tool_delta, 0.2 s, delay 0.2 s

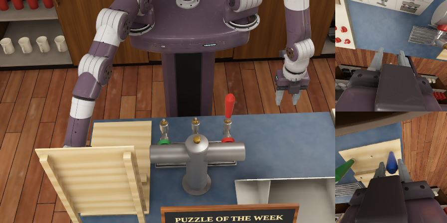R -342 1225 680, 0 100 1, -100 0 0, 37. L 348 1008 883, 0 100 1, -100 0 1, 44. Base. Camera 1326, -4 76 64, 100 5 0

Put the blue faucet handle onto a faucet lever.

R500500500500500500463 B500500500
